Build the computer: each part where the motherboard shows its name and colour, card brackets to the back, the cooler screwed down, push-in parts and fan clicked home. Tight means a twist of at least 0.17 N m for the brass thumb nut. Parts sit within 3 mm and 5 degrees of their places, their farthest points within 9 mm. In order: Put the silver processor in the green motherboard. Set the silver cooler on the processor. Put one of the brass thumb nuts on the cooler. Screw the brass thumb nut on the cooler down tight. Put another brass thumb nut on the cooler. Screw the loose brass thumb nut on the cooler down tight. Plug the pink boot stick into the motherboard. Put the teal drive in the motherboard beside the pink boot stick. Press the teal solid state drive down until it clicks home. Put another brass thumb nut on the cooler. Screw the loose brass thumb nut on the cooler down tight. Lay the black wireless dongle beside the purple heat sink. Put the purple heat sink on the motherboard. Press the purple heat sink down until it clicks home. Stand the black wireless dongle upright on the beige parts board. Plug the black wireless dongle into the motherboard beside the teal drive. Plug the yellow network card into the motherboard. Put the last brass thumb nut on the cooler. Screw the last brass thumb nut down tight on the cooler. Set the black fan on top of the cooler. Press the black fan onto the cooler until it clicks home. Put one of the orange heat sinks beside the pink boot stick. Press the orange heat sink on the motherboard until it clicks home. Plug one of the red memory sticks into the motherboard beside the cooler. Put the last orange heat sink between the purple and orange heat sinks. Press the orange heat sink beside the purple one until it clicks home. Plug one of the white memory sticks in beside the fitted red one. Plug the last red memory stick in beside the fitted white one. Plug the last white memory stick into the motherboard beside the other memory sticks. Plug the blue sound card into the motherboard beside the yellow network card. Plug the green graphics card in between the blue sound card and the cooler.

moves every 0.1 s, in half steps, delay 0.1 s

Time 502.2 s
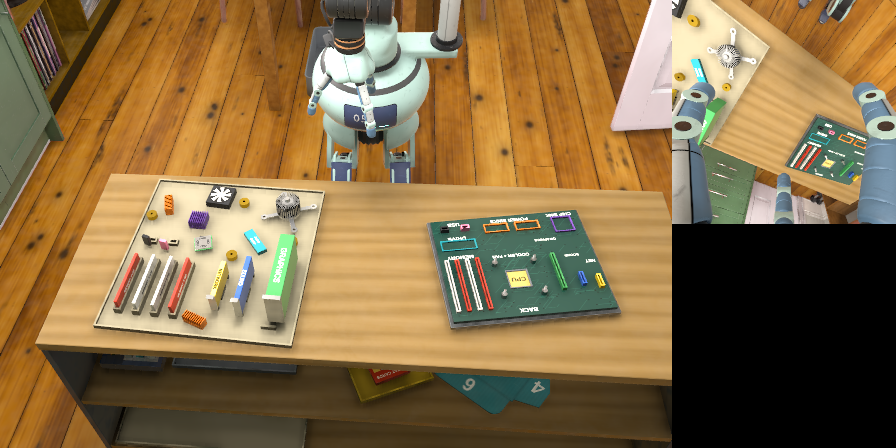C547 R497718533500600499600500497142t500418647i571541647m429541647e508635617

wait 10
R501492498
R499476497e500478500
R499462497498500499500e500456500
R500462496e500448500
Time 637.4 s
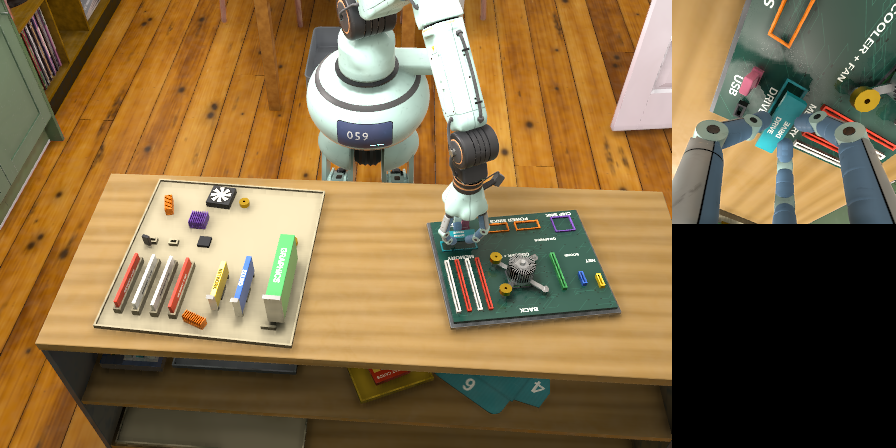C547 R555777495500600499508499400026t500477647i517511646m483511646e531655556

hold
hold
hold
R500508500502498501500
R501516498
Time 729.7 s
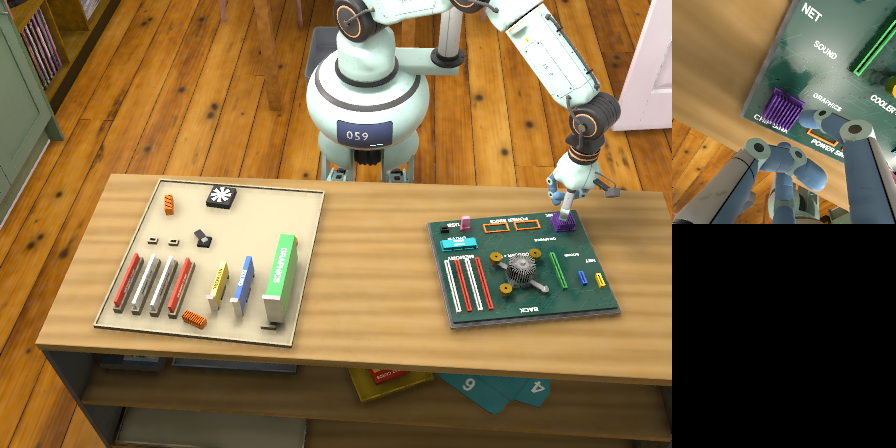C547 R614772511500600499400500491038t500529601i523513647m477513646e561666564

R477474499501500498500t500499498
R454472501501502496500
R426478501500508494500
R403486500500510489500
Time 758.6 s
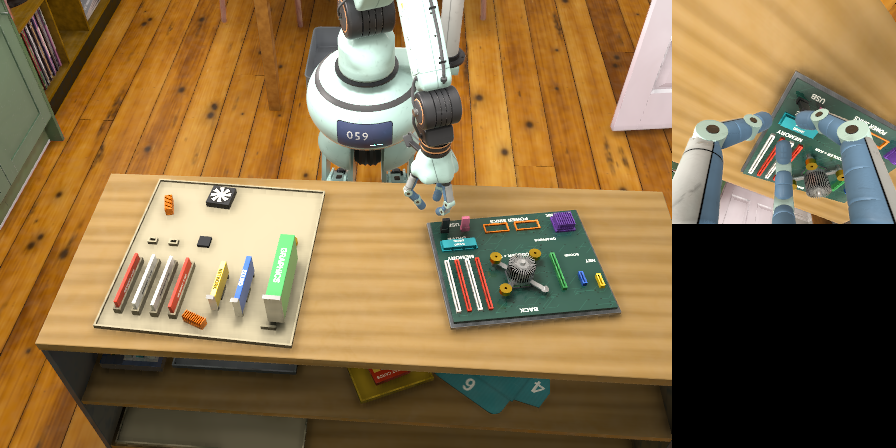C547 R537761505503600497600497504030t500477646i520511646m480511646e519640569

R397494466500506500500
R395500467499506502500
R398502468501504503500
R398502468501504503500
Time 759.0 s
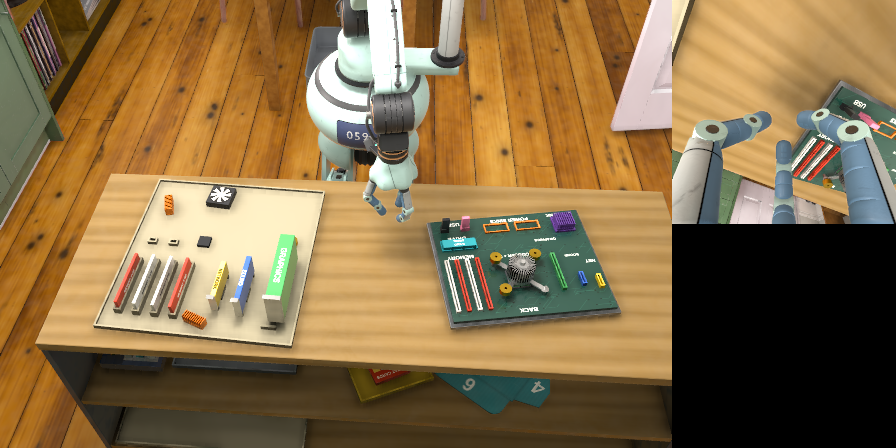C547 R516758498503600497600497500031t500477646i521512647m479512647e510641567

R401502467499504502500
R401502467499504502500
R397502468501506503500
R399502467501506503500
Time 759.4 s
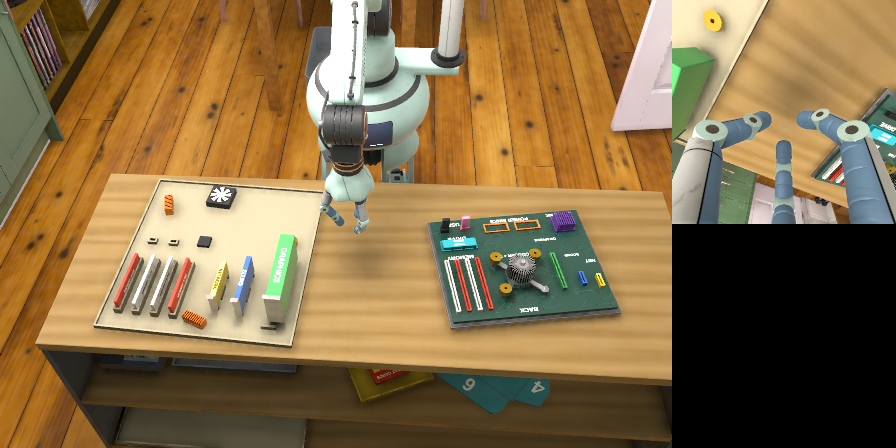C547 R493759491502600498600498498031t500477646i521512647m479512647e500645562

R401502467499504502500
R401502467499504502500
R397500468499506502500
R395502467501506503500
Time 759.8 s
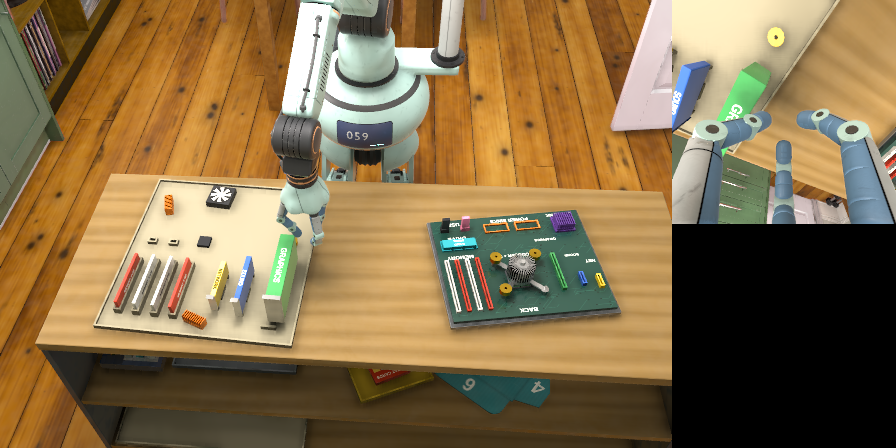C547 R471759485501600498600498494031t500477646i521512647m479512647e491652557

R399502467501504503500
R399504467499504502500
R401506467499504502500
R400514469499504502500
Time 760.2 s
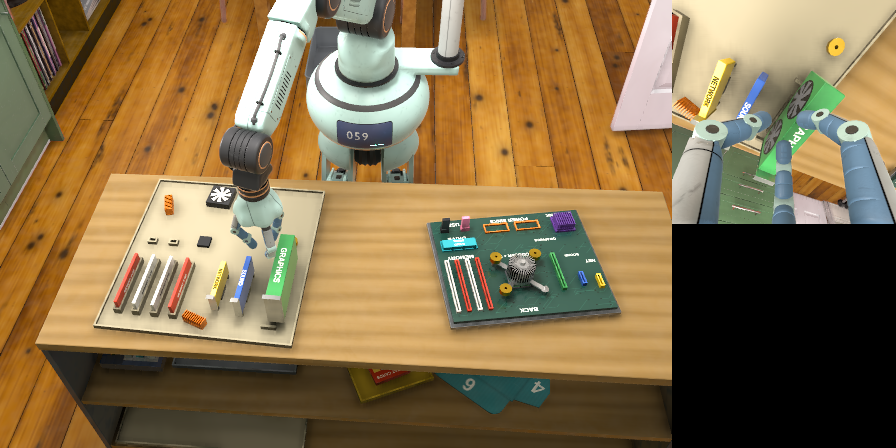C547 R448759478501600499600499490031t500477646i521512647m479512647e479662552

R409526470499504502500
R432538477499504502500
R455544484
R475538492499502502500
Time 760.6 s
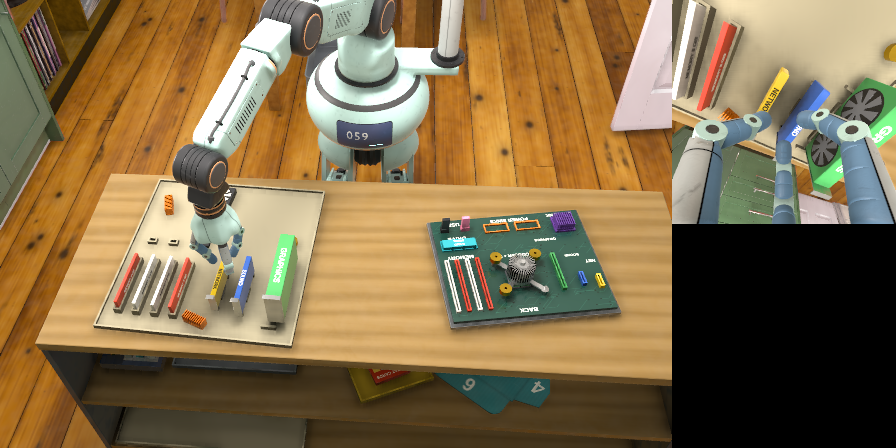C547 R429764472500600499599500487031t500477646i521512647m479512647e469679546

R491526496
R498514499
hold
hold
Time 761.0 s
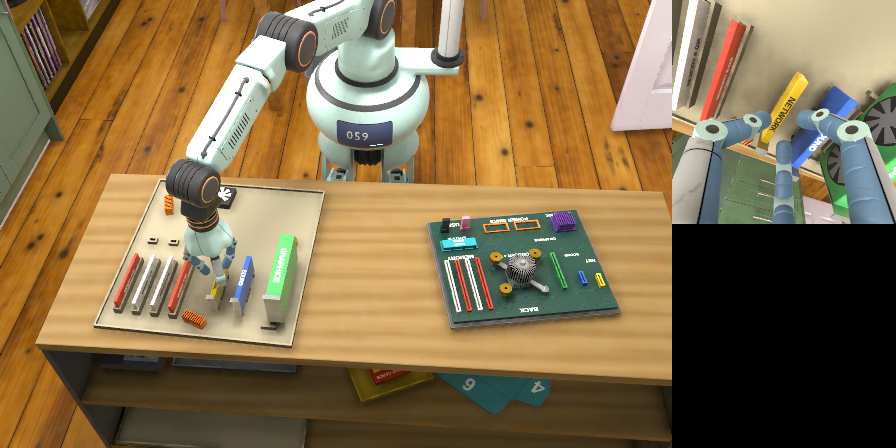C547 R426770471499600499599501486031t500477646i521512647m479512647e467685545

R502508501
R502518501
R502528501
R502532501
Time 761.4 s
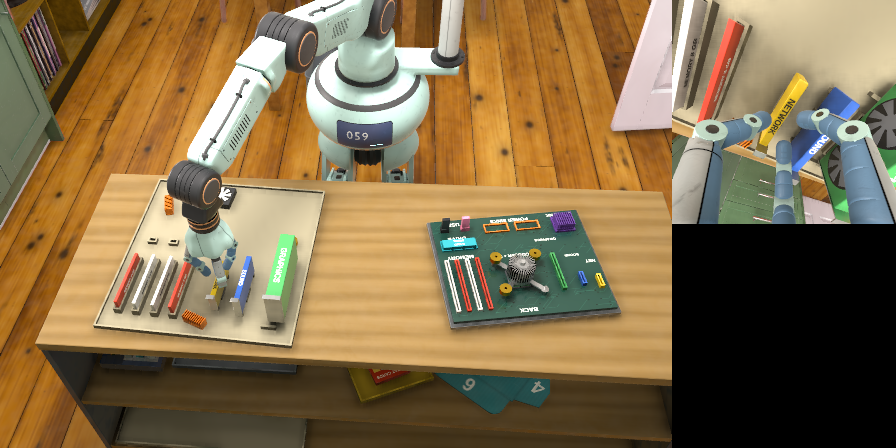C547 R426772471499600499599501486031t500477646i521512647m479512647e467686545

R501528503
R500520500
R500510500
R500504500
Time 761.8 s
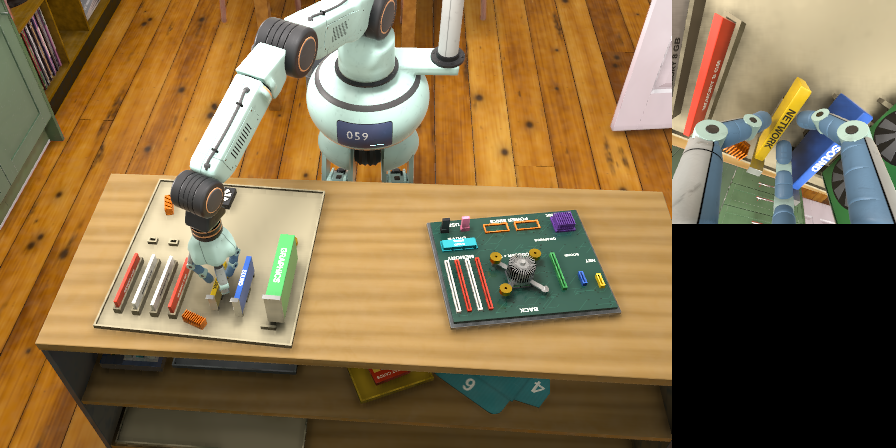C547 R426778471499600499599501487031t500477646i521512647m479512647e466688544

hold
hold
Rt500504500i495497500m505498500
hold
Rt500504500m505498500
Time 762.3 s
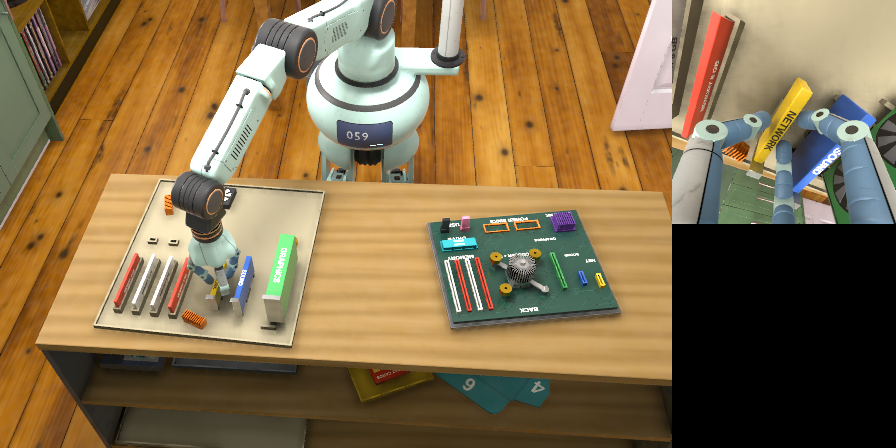C547 R426779471499600499599501486030t500477646i520511647m480512647e466688544

Rt500504500i495497500m505497500
Rt500504500i495497500m504497500
Rt500504500i495497500m504497500
Rt500499500i495497500m505497500
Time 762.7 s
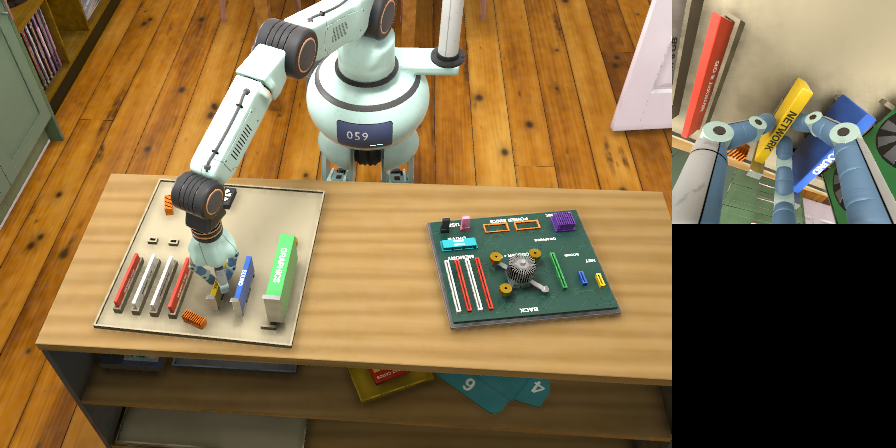C547 R426779471499600499599501486018t500482647i514508647m486509647e466688544

Ri494496500m501499500
Rt500509496i489493494m510494494
Rt500527485i472483476m528483477
Rt500540471i461476454m540476455
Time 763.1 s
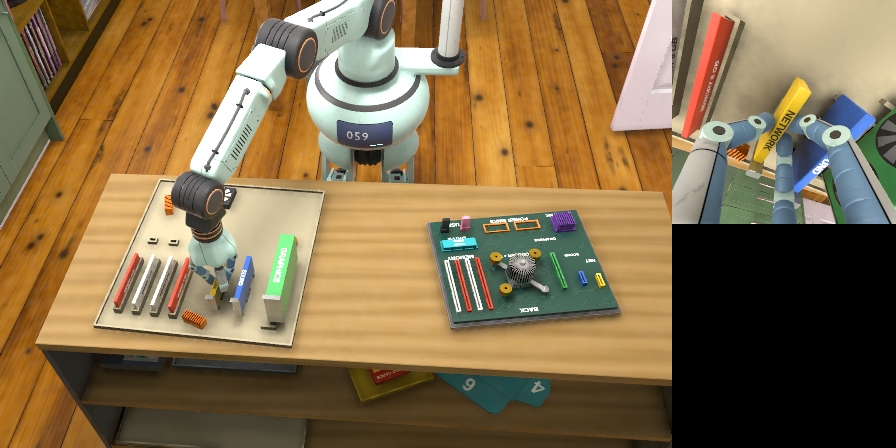C547 R426778471499600499599501486012t500481647i509506648m489507647e466688544

Rt500542465i462475450m538475452
R500494500i462475449m538475451
R500484500t500539468
R500464500m537475452
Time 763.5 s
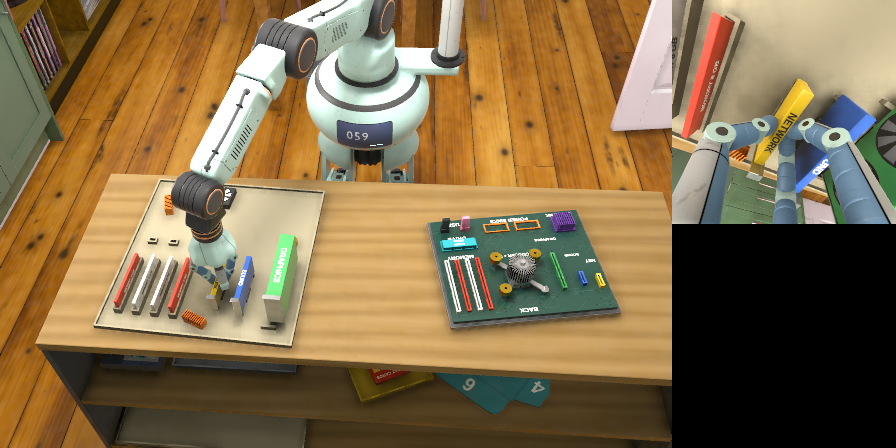C547 R426778471499600499599501487004t500485645i504507644m495507643e466688544

R502442501
R509422499
R520406499
R539406500500498500500
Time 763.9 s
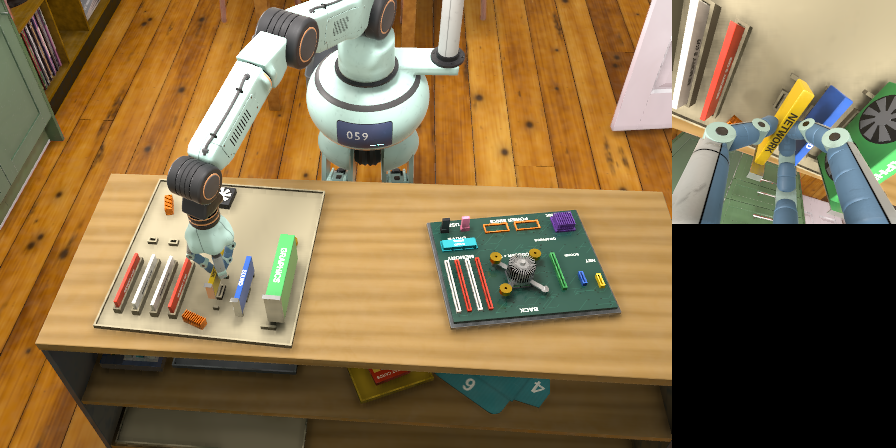C547 R427767471499600499599501486004t500486645i504507644m495507643e468682546

R559420502
R580444504501496498500
R597466504501494498500
R604484503
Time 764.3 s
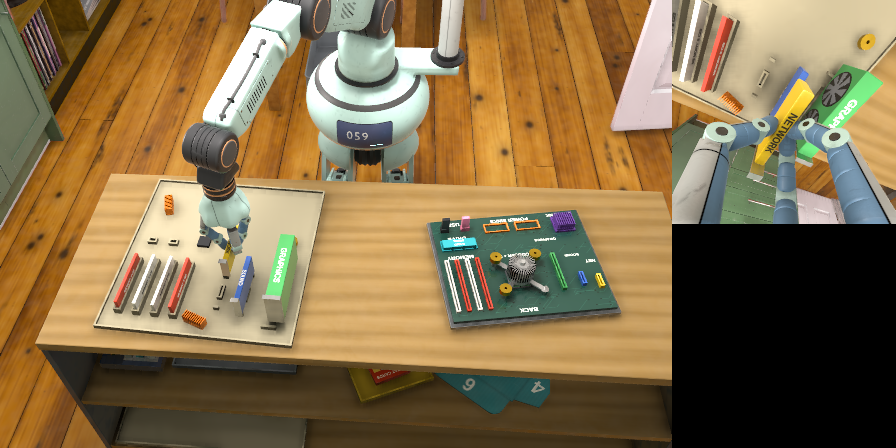C547 R439750471499600499599500488004t500486645i504507644m495507643e475668549

R609494502500496500500
R611500503500496500500
R611500503500496500500
R611500503501494498500
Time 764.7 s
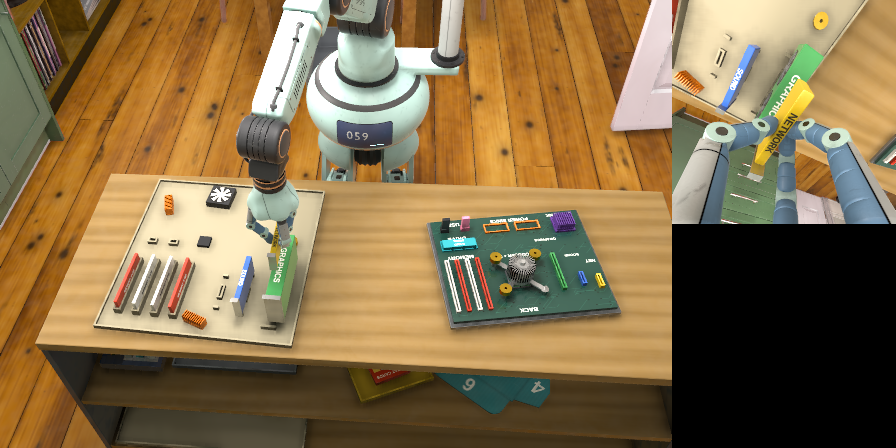C547 R463748472499600498600501491004t500486645i504507644m495507643e487659552

R611500503
R613502504501496498500
R613502504500494500500
R611500503
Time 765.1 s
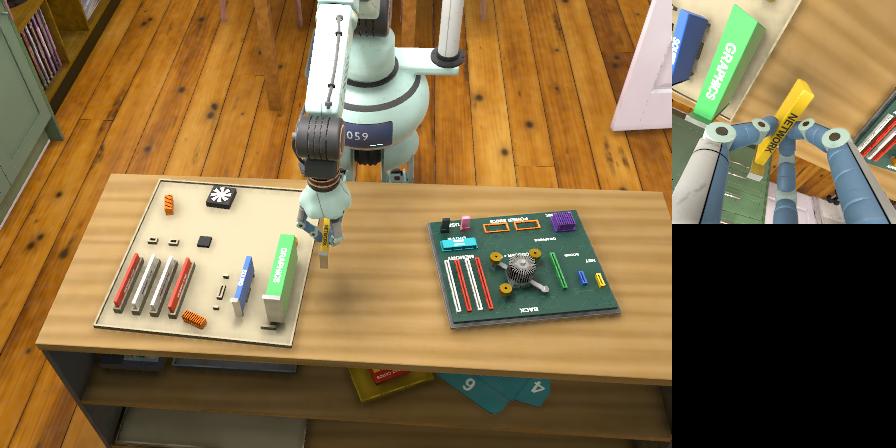C547 R487748472500600499600500495004t500486645i504507644m495507643e499654553

R610500505501496498500
R611500503501496498500
R609500502500496500500
R611502503500494500500
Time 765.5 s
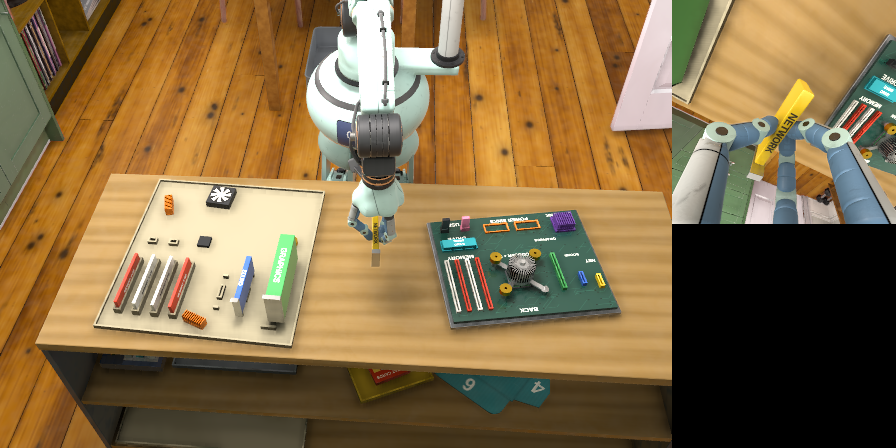C547 R512748473500600499600500498004t500486645i504507644m495507643e509653554

R613502504
R611500503501496498500
R611500503501496498500
R611500501500494500500
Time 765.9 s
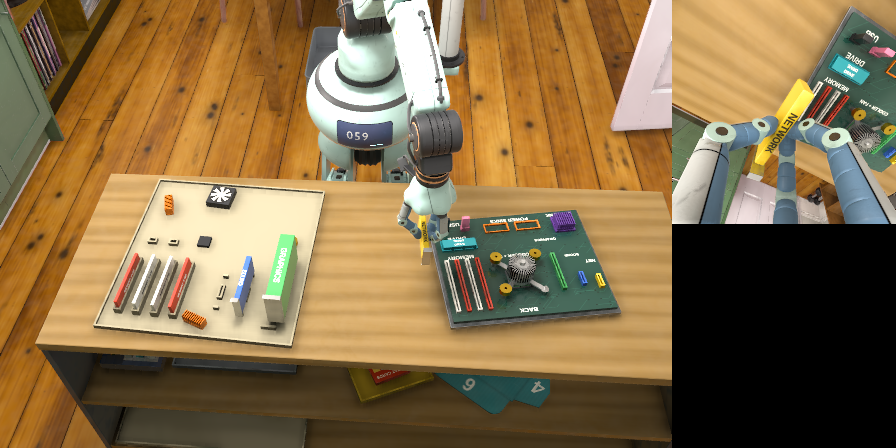C547 R536748473500600499600501502004t500486645i504507644m495507643e520655553

R611502503
R613502502501496498500
R613502504501496498500
R609504502500494500500
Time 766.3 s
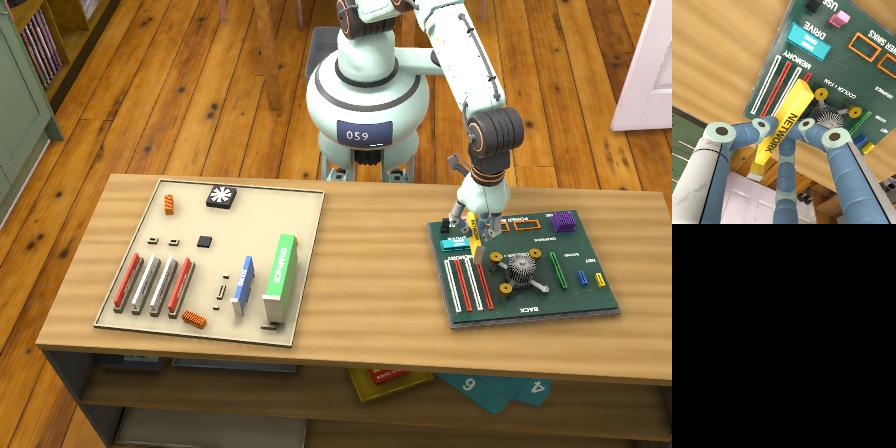C547 R560749474499600499600501505004t500486645i504507644m495507643e532660552

R609506502
R598512502499496497500
R583520503
R558526501
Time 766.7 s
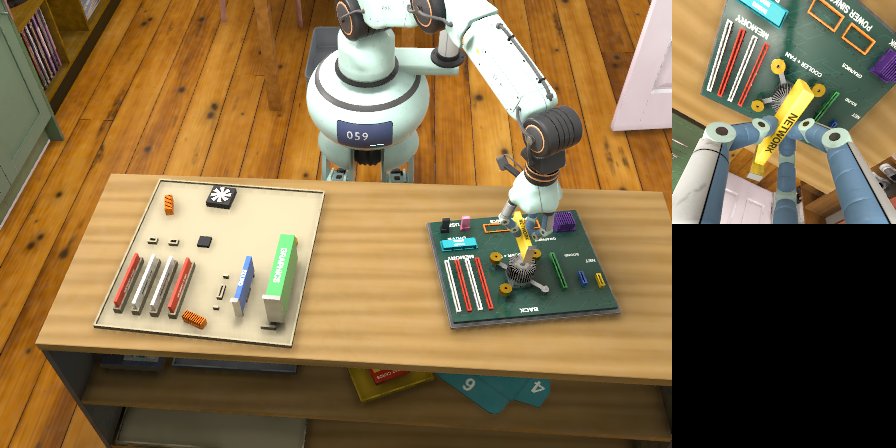C547 R583750474500600499600500508004t500486645i504507644m495507643e544670550

R530526499500500500500
R511518500
hold
hold
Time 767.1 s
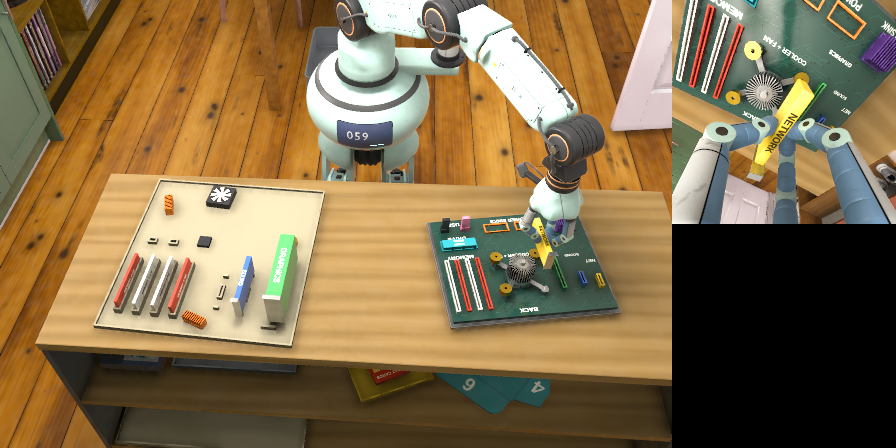C547 R592755474500600499600500509004t500486645i504507644m495507643e549677549

hold
B500502500
B500506500
B500513500
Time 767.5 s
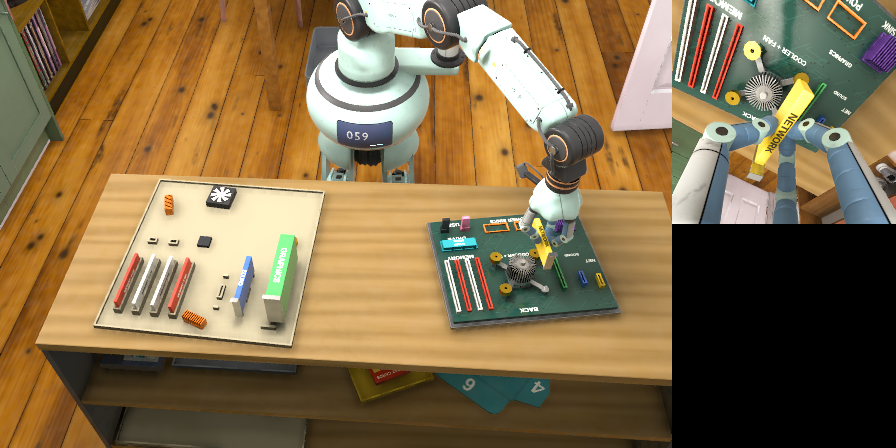C547 R592755474500600499600500509004t500486645i504507644m495507643e549677549

B500520500
B501525499
B501530499
B500532499
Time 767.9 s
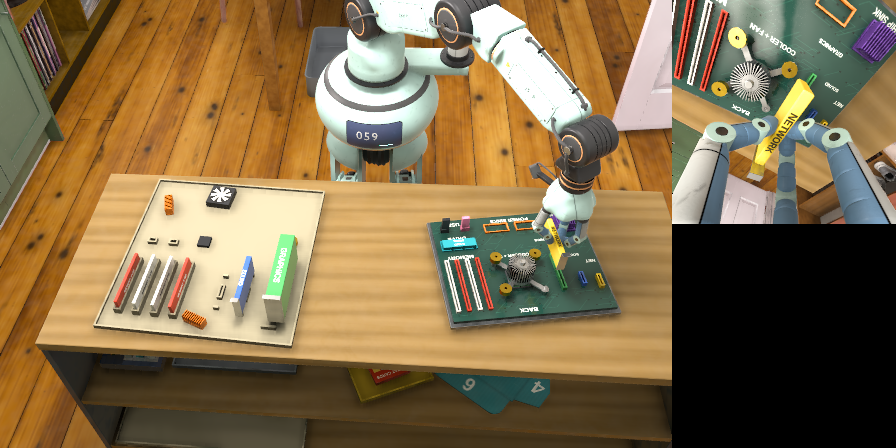C547 R599755473500600499600500509004t500486645i504507644m495507643e557677548

B500534500
B501534500
B501532499
B500529499
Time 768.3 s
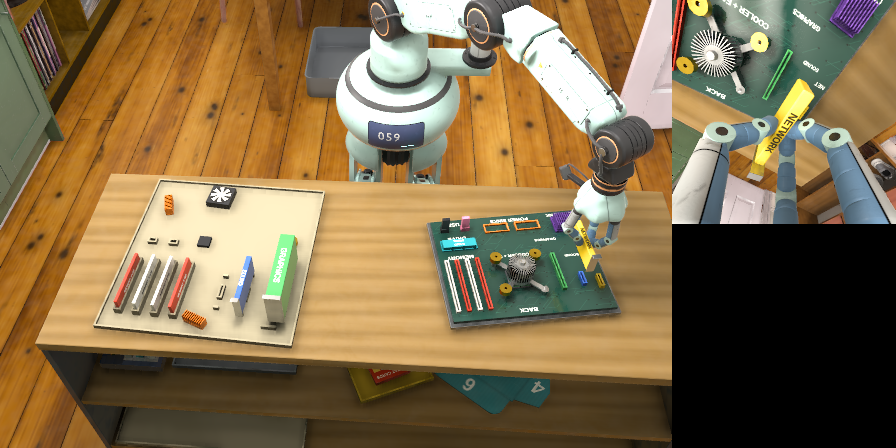C547 R614755472500600499600500509004t500486645i504507644m495507643e571677546

B500524500
B500519500
B500513500
B500506500
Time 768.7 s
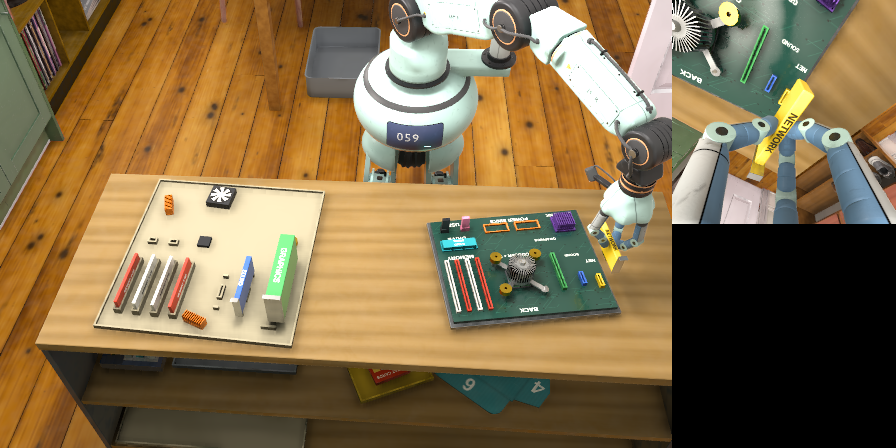C547 R625755471500600499600500509004t500486645i504507644m495507643e582677545

hold
hold
hold
hold
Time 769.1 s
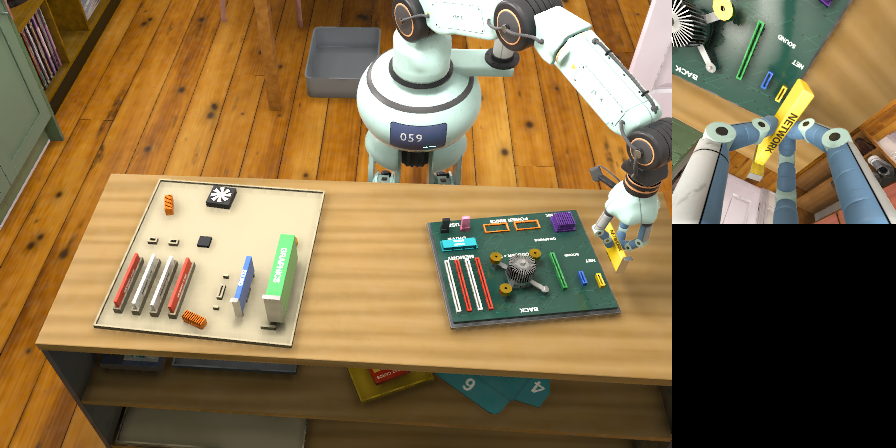C547 R626755471500600499600500509004t500486645i504507644m495507643e583677545

R503512499
R501524498
R501542496
R503556497
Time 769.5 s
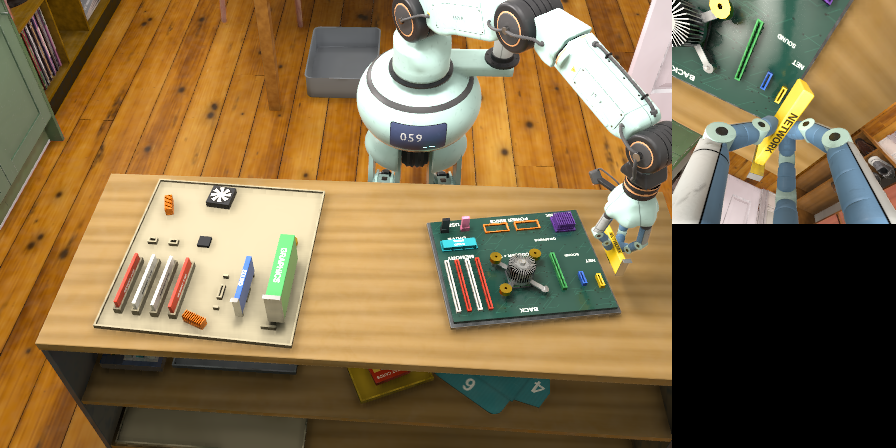C547 R626758470500600499600500509004t500486645i504507644m495507643e584678545

R503550497
R503534499
R501514498
hold
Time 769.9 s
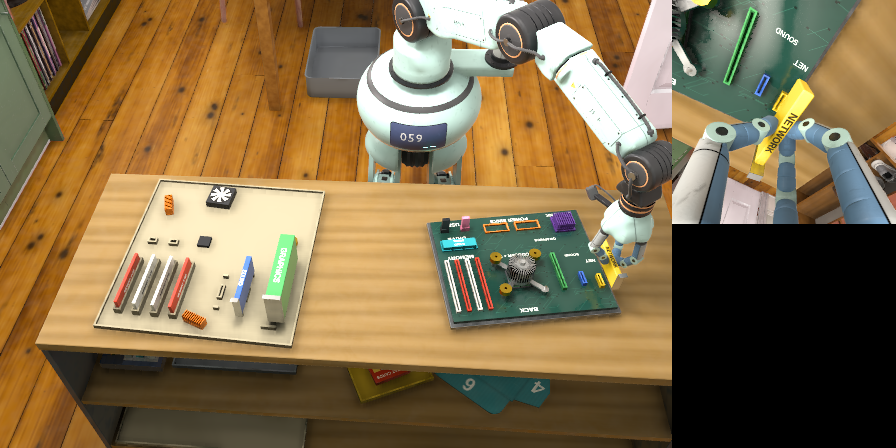C547 R627768470500600499600500509004t500486645i504507644m495507643e585683543

hold
hold
R497508501
R495518502498500499500
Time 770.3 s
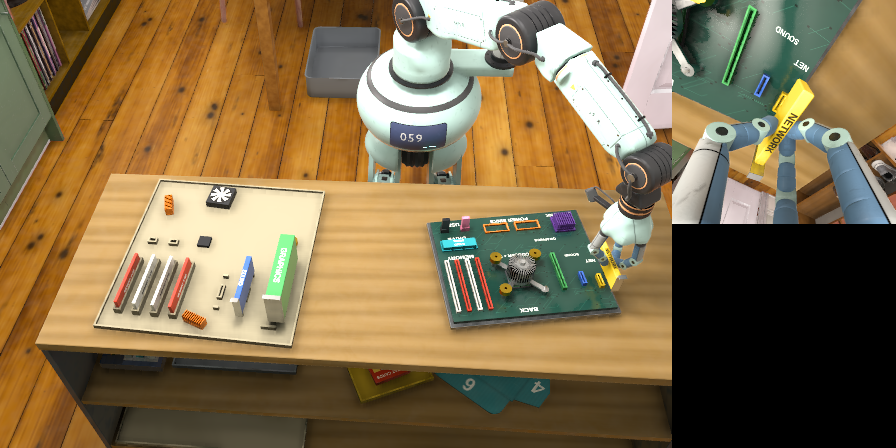C547 R627768470500600499600500509004t500486645i504507644m495507643e585684543

R496520500
R497518501
R500518500
R500518500498500499500
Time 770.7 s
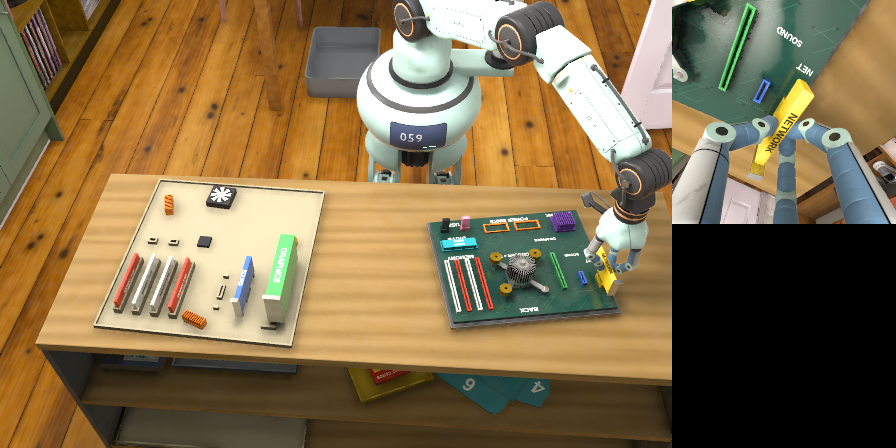C547 R626773470500600499600500509004t500486645i504507644m495507643e585684543

R500522500
R499530497t500538469
R500538496
R500544496m536474453
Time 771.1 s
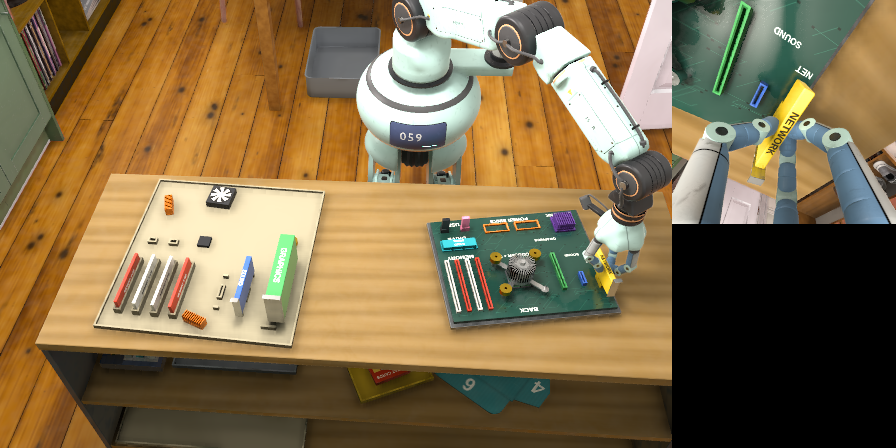C547 R626775471501600497600499509004t500487644i505507644m496507643e585684543

R500548496
R499552497
R499552497t500537471i462473450
Rt500536472
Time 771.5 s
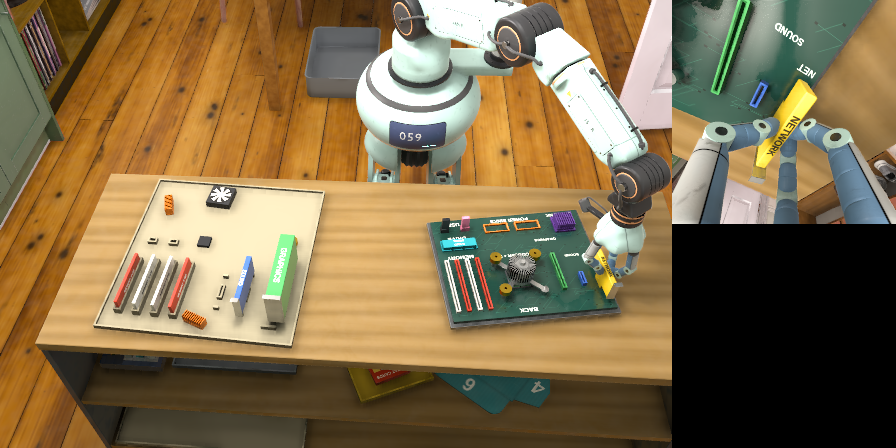C547 R626776470501600496600499508004t500488643i504508644m496508642e585685542

R498546499m536473454
R498538499
R498526499
R498512499
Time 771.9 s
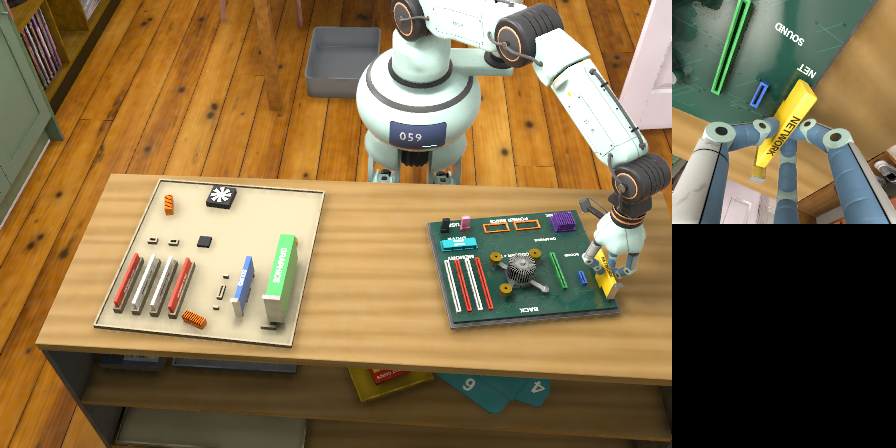C547 R626776470501600497600499509004t500488643i504508644m496508642e585685542

R500506500
R500502500t500536471m537473453
R500500500
hold
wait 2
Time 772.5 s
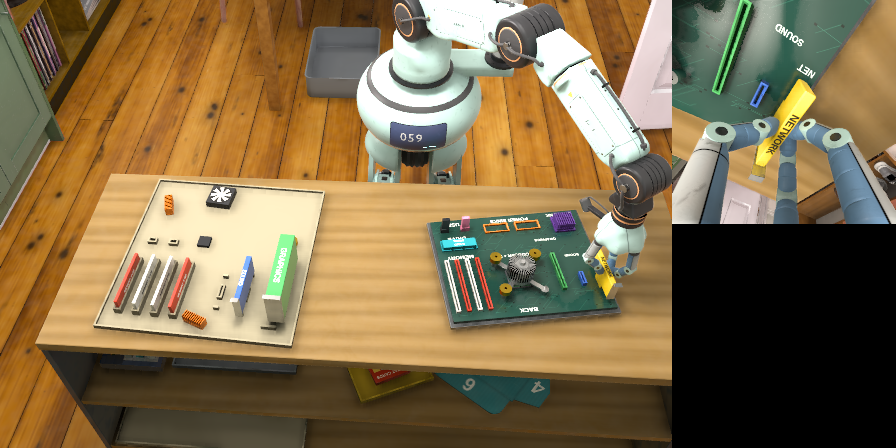C547 R626776470500600498600500509004t500487644i504508644m496508643e585685542

hold
R498502499
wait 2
Rt500533475i465475456m534476459
R500498500t500518490i481485481m518485483
R500490500t500496500i507500499m493500500
R500480500t500488503i517506503m483506504
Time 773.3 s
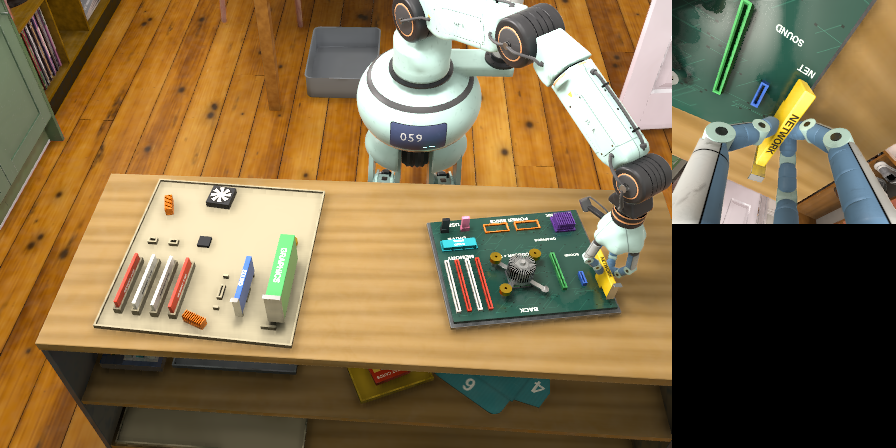C547 R626776470500600498600500508006t500486644i505508644m495508643e585685542

R500458500t500487503
R497442503t500488502i515505503m484505504
R483448506t500496501i507502501m493502501
R467456506i503500500
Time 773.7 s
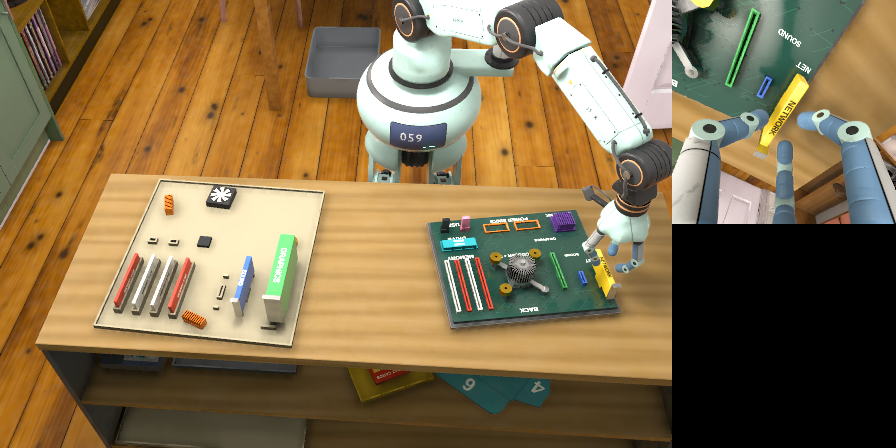C547 R624765470501600497600500509038t500472647i522513647m477513647e583678544

R442474511t500502500
R416488516502498501500
R399498520
R394502523502498501500
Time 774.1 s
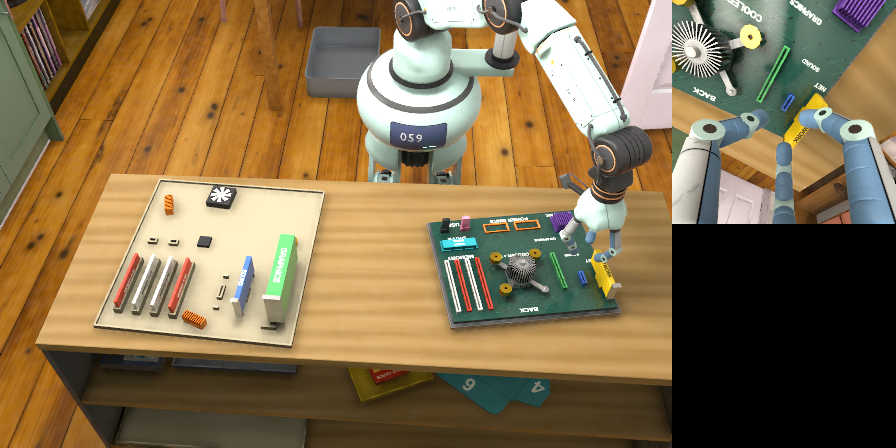C547 R611761473501600498600500509037t500473647i523513647m477513647e577669547

R394504523500496500500
R395504521
R394506523502498501500
R394506523502498501500
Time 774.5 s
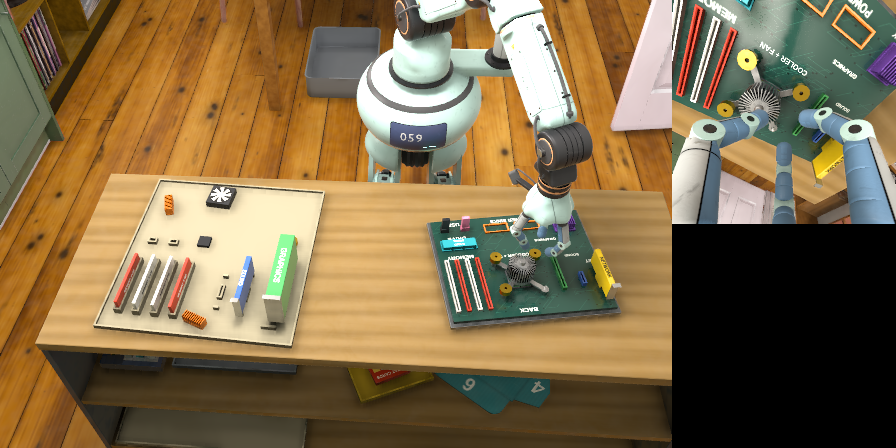C547 R588762478501600498599499511037t500474647i523513647m477513647e565657550

R395504521501496503500
R392504522
R394504523502498501500
R395504521502498501500
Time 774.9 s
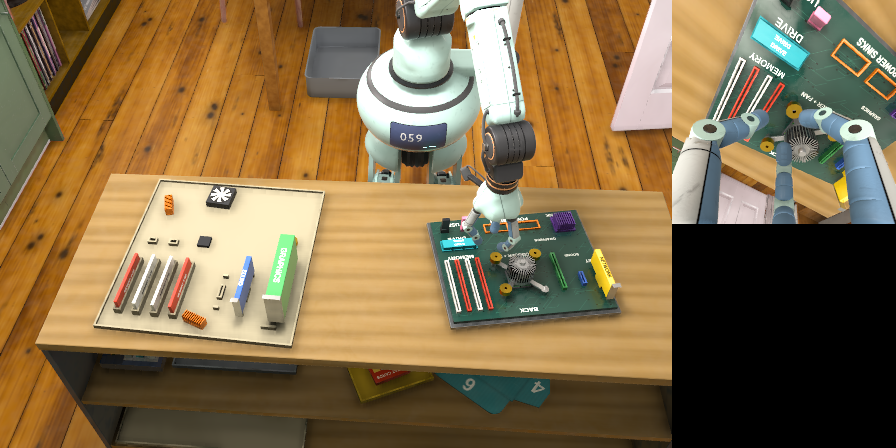C547 R565763483501600498599500514037t500474647i523513647m477513647e554651553

R393504520
R397506522499496502500
R394506523
R394504523502498501500
